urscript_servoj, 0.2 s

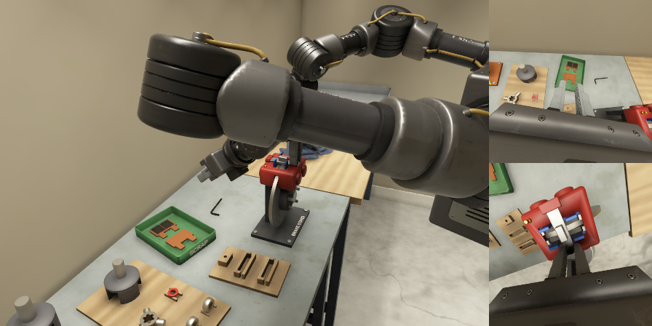R joints 106 -13 -109 69 -75 22 160, 531 64 242, 0 -1 -100, 22 -98 1, 16. L joints 119 52 -124 133 -65 -42 -8, 553 354 300, 74 10 -66, 13 -99 0, 19. Torso joints 793. Base. Camera -22 751 687, 66 -59 -46, -68 -74 -3
servoj([1.8479, -0.2268, -1.8964, 1.2098, -1.3041, 0.3840, 2.7917]) # right
rq_move(218) # right
servoj([2.0814, 0.9088, -2.1624, 2.3194, -1.1353, -0.7371, -0.1334]) # left
rq_move(210) # left
set_torso([0.793])
set_base([0.000, 0.000, 0.0000])

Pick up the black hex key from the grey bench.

servoj([1.8475, -0.2256, -1.8957, 1.2133, -1.3043, 0.3825, 2.7927]) # right
rq_move(192) # right
set_base([0.000, 0.000, 0.0003])
